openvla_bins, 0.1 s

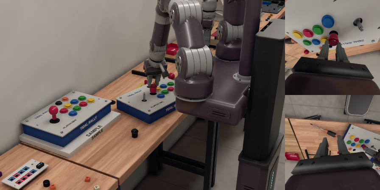R 305 -251 1944, 0 90 45, -26 43 -86, 32. L 48 -57 1868, -9 68 72, -97 12 -23, 26. Base. Camera 893, -1 -90 -44

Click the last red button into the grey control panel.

128 128 128 128 128 128 86 128 128 128 128 128 128 1 128 128 128
